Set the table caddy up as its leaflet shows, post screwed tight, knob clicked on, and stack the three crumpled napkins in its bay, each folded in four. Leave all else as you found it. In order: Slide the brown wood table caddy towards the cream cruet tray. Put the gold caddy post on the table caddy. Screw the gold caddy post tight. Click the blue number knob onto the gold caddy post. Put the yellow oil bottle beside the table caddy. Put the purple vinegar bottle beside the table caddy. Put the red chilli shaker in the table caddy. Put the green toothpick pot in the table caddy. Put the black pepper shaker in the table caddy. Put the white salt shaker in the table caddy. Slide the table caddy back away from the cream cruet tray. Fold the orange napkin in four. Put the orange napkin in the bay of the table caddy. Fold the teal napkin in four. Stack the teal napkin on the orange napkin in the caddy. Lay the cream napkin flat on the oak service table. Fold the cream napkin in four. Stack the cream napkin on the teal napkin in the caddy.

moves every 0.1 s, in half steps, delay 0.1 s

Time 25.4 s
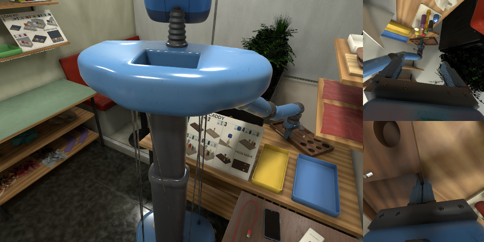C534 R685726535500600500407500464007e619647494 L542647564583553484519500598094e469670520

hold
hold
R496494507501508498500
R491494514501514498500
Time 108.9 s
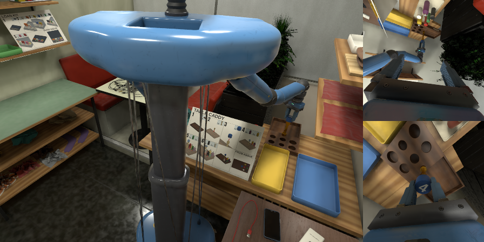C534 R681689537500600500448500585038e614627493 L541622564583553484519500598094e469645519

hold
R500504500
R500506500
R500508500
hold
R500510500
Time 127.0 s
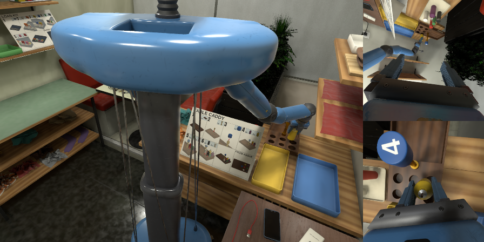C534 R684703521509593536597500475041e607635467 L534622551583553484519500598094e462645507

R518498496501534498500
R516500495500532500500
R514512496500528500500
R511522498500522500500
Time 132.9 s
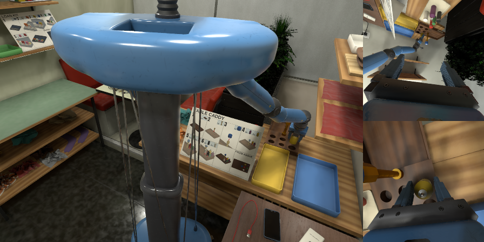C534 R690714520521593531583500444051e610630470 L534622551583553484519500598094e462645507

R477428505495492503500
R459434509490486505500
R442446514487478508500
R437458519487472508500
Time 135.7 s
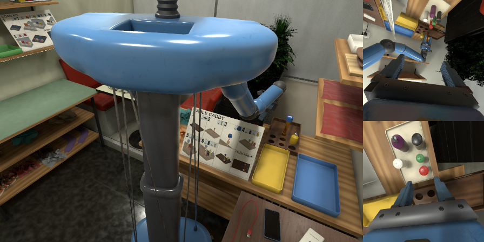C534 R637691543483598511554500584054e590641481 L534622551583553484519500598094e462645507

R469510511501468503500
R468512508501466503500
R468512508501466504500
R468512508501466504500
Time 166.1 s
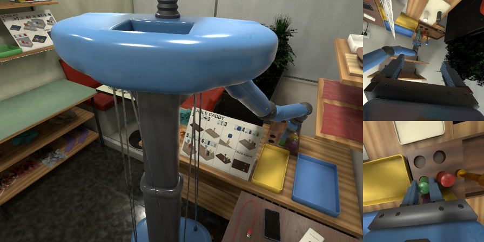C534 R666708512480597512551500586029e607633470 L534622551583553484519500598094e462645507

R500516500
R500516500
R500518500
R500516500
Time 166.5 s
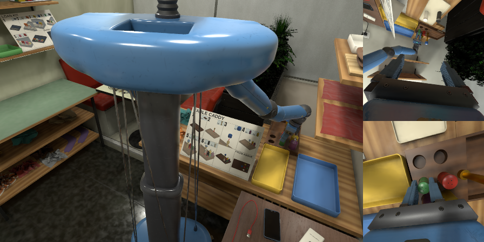C534 R666712512481597512551500586029e609632471 L534622551583553484519500598094e462645507

R500510500
R500504500
hold
hold
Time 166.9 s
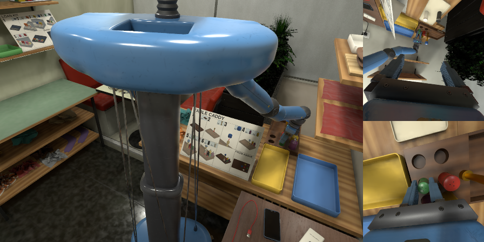C534 R666714512481597512551499586029e610630472 L534621551583553484519500598094e462645507

hold
R501500498500500500510
R501498498
R500498500
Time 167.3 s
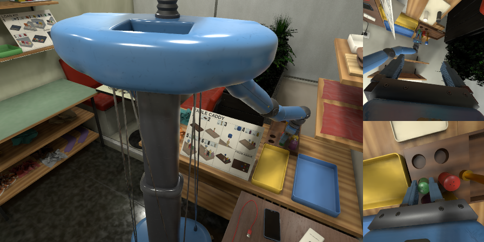C534 R666714512481597512551500586029e610630472 L534622551583553484519500598094e462645507

hold
hold
hold
hold
hold
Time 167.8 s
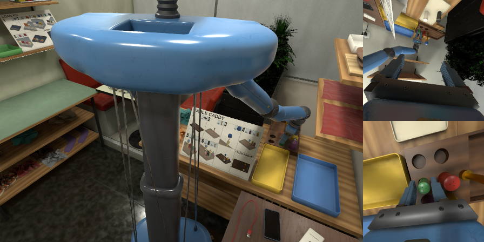C534 R666714512481597512551499586039e609630472 L534622551583553484519500598094e462645507

R500466500
R495434503
R475444519501496503500
R454470537503490505500
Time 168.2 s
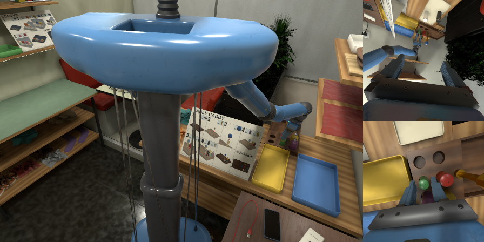C534 R665705513481597512551499586039e607634470 L535622551583553484519500598094e462645507

R443486550503486505500
R440492554502484507500
R441494556502484507500
R440494554503486505509
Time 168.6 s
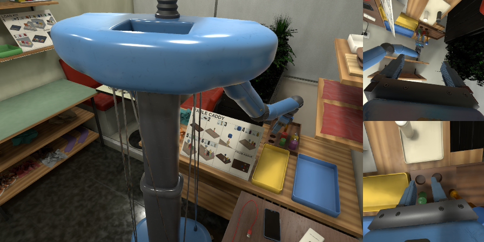C534 R652702524475596511541500591039e601637474 L534622551583553484519500598094e462645507

R438494551503486505500
R438492551503486505500
R440492554503486505500
R438492553501486503500
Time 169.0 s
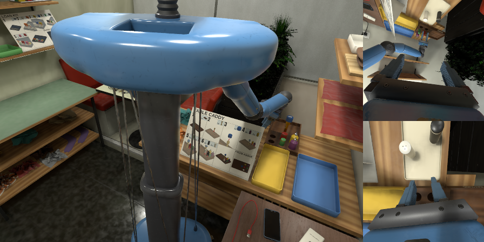C534 R639701536471595510531499595046e595639479 L534622551583553484519500598094e462645507

R438494551501488503500
R438496551501488503500
R438496551499488502500
R440494552500488500500
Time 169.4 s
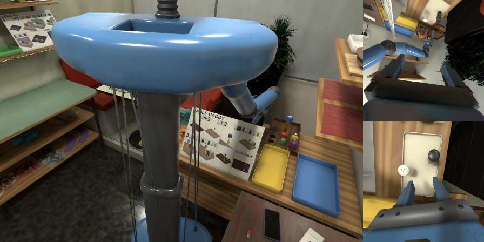C534 R623700549468595507520500598048e588639486 L534622551583553484519500598094e462645507

R440494552502486501500
R442498548502488501500
R456516538500492500500
R471534524500494500500
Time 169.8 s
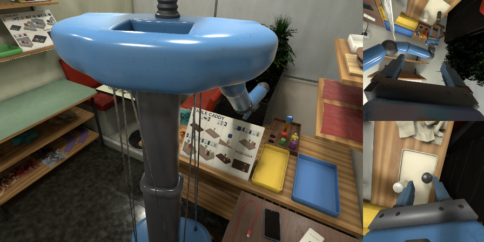C534 R611701559468595504512499599048e584637492 L534622551583553484519500598094e462645507

R486526510
hold
hold
hold
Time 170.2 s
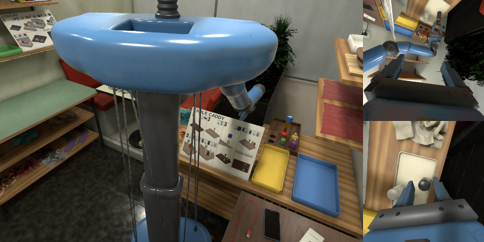C534 R610704561468595504510499599048e584636493 L534622551583553484519500598094e462645507

R500512500499500502500
R500526500
R500530500
R500530500
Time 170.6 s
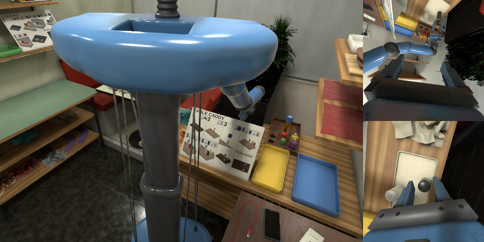C534 R610709560467594504510500599048e585635494 L534622551583553484519500598094e462645507

R502528501
R501526498500498500500
R499516497
hold
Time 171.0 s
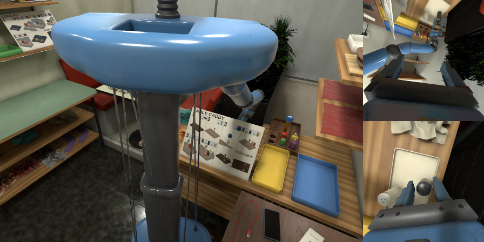C534 R610714560467594503510500600048e586632497 L534622551583553484519500598094e462645507

hold
R500500500500500500496
hold
hold
R501498498500500500496
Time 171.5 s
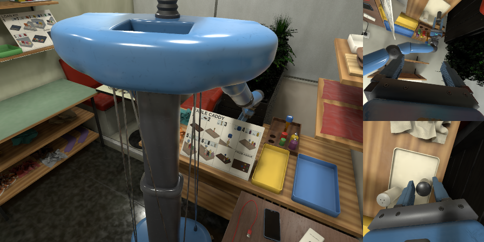C534 R610714561467594503510500600044e586631497 L534622551583553484519500598094e462645507

hold
R500500500500500500496
hold
R498498499500500500496
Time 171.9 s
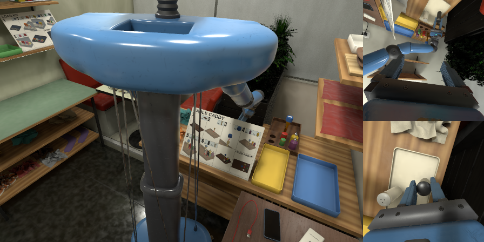C534 R610714560467594503510500600036e586631497 L534622551583553484519500598094e462645507

hold
R500500500500500500496
hold
hold
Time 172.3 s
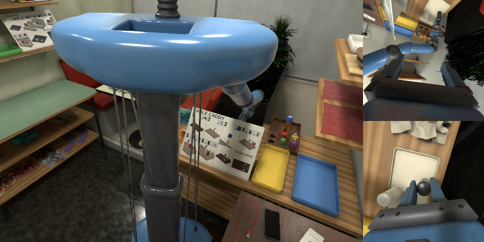C534 R610714560467594503510500600035e586632497 L534622551583553484519500598094e462645507

hold
R504470495
R511446487
R530458468
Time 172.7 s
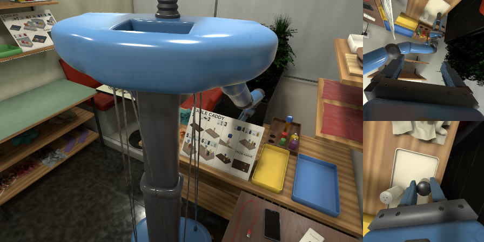C534 R611708559467594503510500600035e585635494 L534622552583553484519500598094e462645507

R546480450
R553490444500498500500
R555492445
R555492445
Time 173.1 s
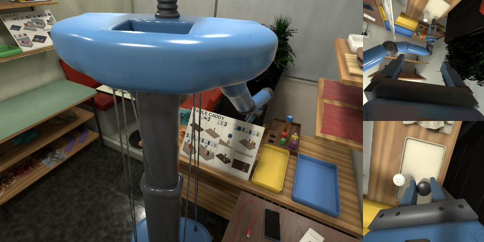C534 R620705550467594503509499600035e588637489 L534622551583553484519500598094e462645507

R555492445
R555492445498498499500
R555492445
R553492444
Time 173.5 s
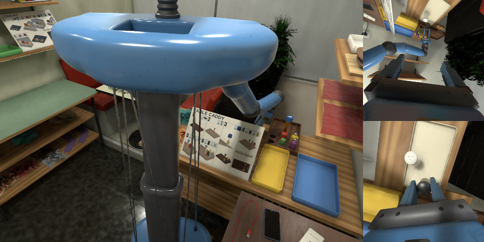C534 R633704537467594503508500600035e593638483 L534622551583553484519500598094e462645507

R553492444500498500500
R555492445
R554494446
R545506454
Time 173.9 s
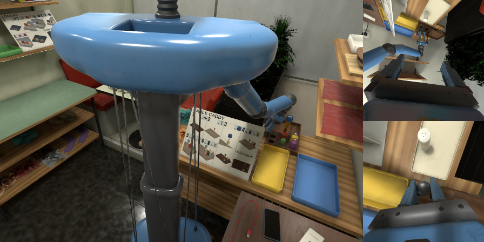C534 R645703525467594502507500600035e599636478 L534622551583553484519500598094e462645507

R533516465500498500500
R517512480
hold
R500500500
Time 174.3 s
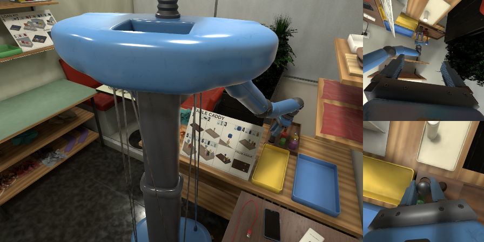C534 R651705519467594502506500600035e604633476 L534622551583553484519500598094e462645507

hold
hold
R500504500
R500508500
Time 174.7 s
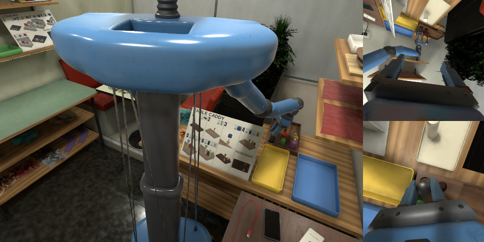C534 R651705519467594502506500600035e604633476 L534622551583553484519500598094e462645507

R500512500
R499512502
R499514502
R500516500
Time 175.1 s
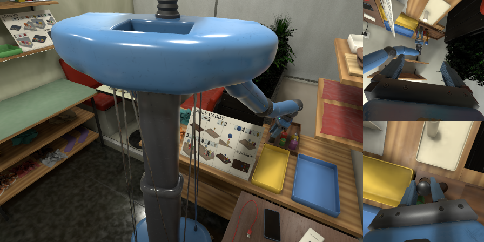C534 R651708519467594502506500600035e605632477 L534622551583553484519500598094e462645507

R500518500
R500518500
R500514500
R500510500
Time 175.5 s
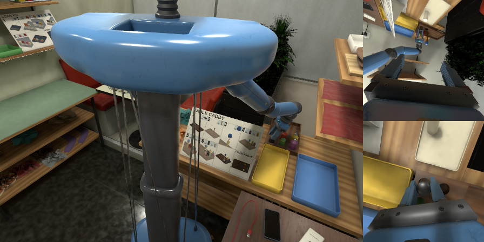C534 R651712519467594502506500600035e607630478 L534622551583553484519500598094e462645507

hold
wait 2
R500500500500500500510
hold
hold
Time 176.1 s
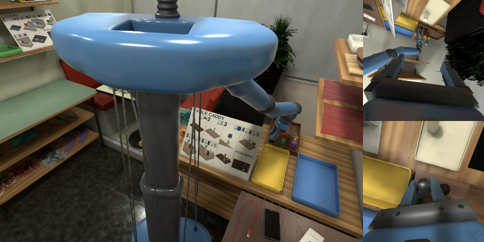C534 R651713519467594502506500600035e607629478 L534622551583553484519500598094e462645507

hold
hold
hold
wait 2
R500476500
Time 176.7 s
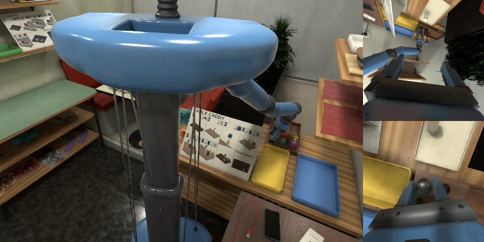C534 R651713519467594502506500600045e607629478 L534622551583553484519500598094e462645507

R500454500
R499448497
R499452497
R498470499
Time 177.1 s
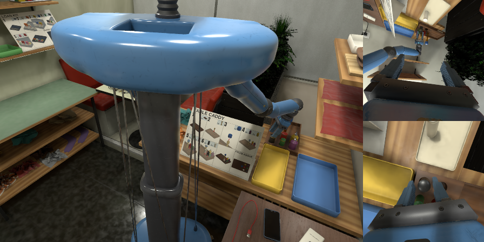C534 R651705519467594502506500600045e604633476 L534622551583553484519500598094e462645507

hold
hold
hold
B498501500
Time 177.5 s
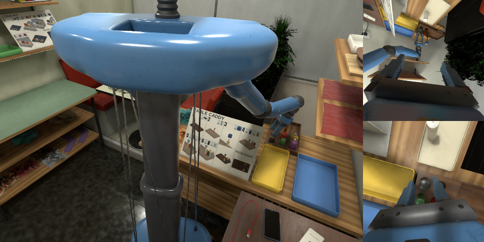C534 R651702519467594502506500600045e603634476 L534622551583553484519500598094e462645507

B491503500
B481506500
B477508500
B483506500
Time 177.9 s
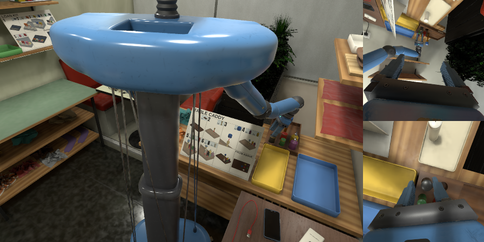C534 R649703515467594502506501600045e600634470 L532622548583553484519501598094e459645501

hold
hold
hold
hold
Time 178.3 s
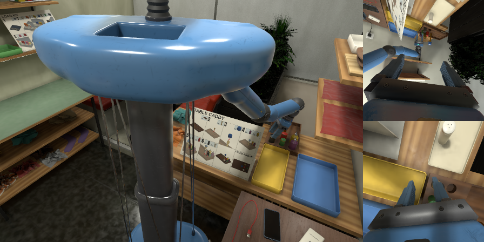C534 R646700509467594503506499600045e599634468 L529620541584553485519499598094e458645499

hold
hold
hold
hold
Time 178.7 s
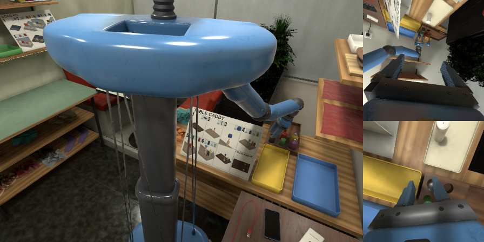C534 R647702512467594502506500600045e600634468 L531622545583553484519500598094e458645499

hold
hold
hold
hold
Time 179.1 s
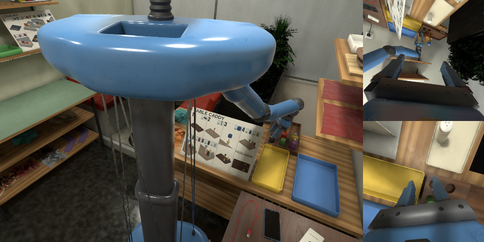C534 R647702511467594502506500600045e599634468 L530622544583553484519500598094e458645499

hold
hold
hold
hold
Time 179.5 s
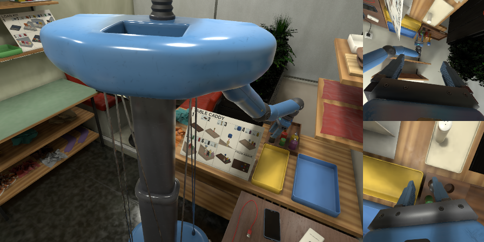C534 R647702511467594502506500600045e599634468 L530621544583553484519500598094e458645499

R490504516501486498500
R479510531499472496500
R475512538499466496500
R473512535501466496500
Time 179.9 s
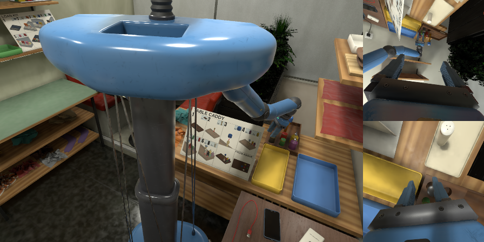C534 R645703514468595499496500600045e598634470 L530622544583553484519500598094e458645499

R472508533501466496500
R473506531501466498500
R475504532501466498500
R475504532500466500503
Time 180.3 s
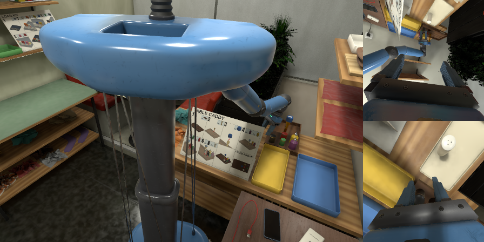C534 R638705523472596490466500594045e595631478 L530622544583553484519500598094e458645499

R473502529500466500500
R470498526500468500500
R465498522499468502500
R461496521499466504500
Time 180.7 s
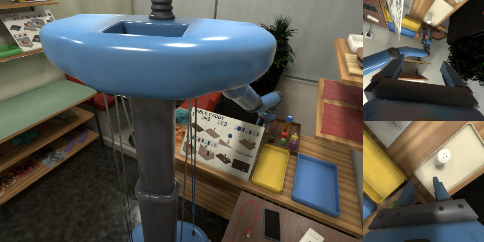C534 R633706528475596484446500584048e592630482 L530622544583553484519500598094e458645499

R461496516497466503500
R460496512494468504500
R457496509494468504500
R454498506494466504500
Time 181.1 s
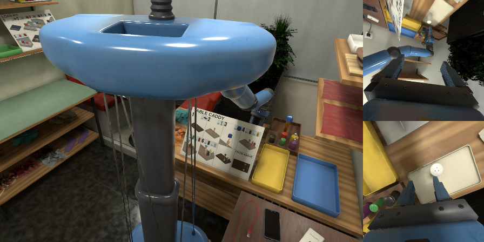C534 R624705532478594476426500568048e588630487 L530622544583553484519500598094e458645499

R446502497494468504500
R446502490494470504500
R465500490495482503500
R489498496497494501500
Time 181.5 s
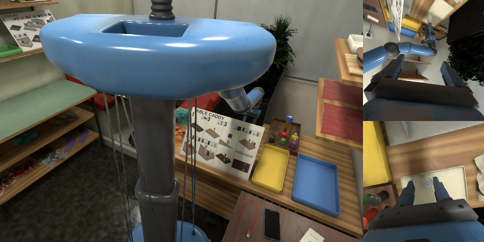C534 R613705532482593467412500547048e579636486 L530622544583553484519500598094e458645499

hold
hold
hold
hold
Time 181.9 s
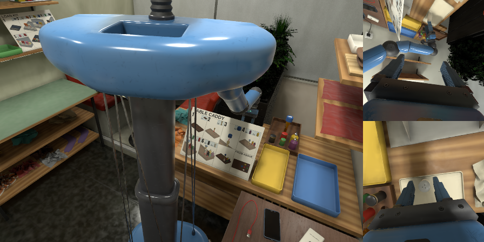C534 R611705532483592465411500545048e578636486 L530622544583553484519500598094e458645499

R498510499
R498522499
R500526500
R502526501
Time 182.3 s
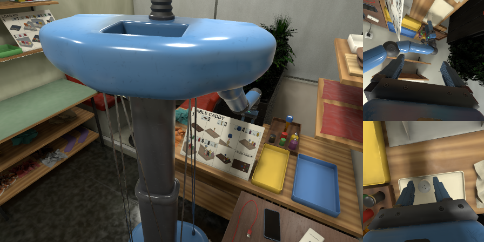C534 R611707532482592465411500545048e579635487 L530622544583553484519500598094e458645499

R502526501
R500524500
R500514500
hold
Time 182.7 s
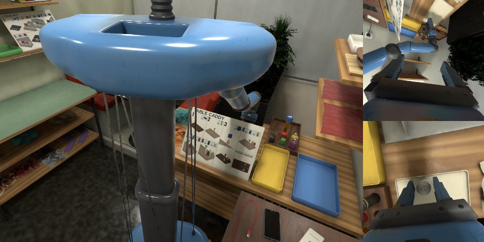C534 R611713532482592465411500545048e580633489 L530622544583553484519500598094e458645499

R500498500
hold
R500500500500500500496
R500500500
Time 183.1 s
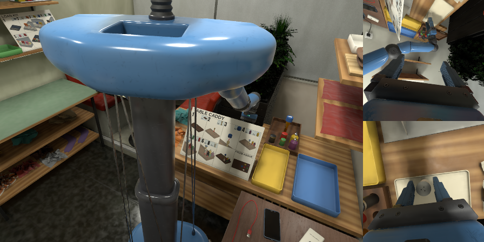C534 R611714532482592465411500545048e581632489 L530622544583553484519500598094e458645499

hold
R499500497500500500496
hold
R500498500500500500496
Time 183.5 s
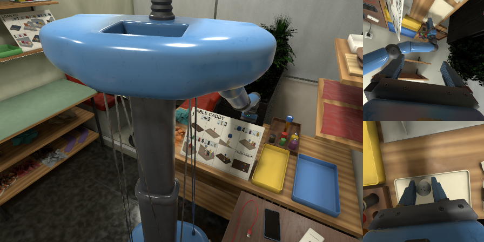C534 R611714532482592465411500545040e580633489 L530622544583553484519500598094e458645499

hold
R500500500500500500496
hold
R500500500500500500496
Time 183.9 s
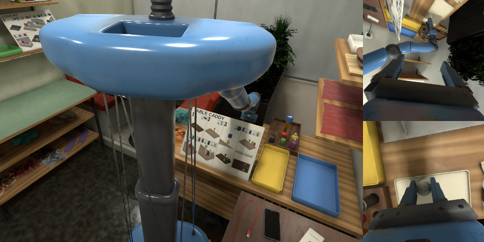C534 R611714532482592465411500545036e581632490 L530622544583553484519500598094e458645499

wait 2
R504472499500496500500
R509448499500492500500
R520458496500482500500
R531482496500470500500
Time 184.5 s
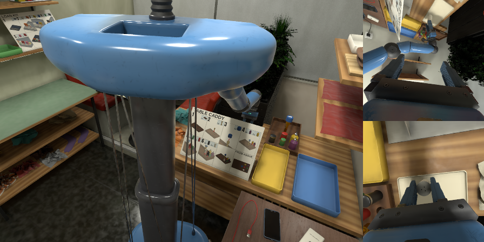C534 R613708532484592465409500542036e579635488 L530622544583553484519500598094e458645499

R537492498500466500500
R537496498500466500500
R537496498500466500500
R537496498500464500500
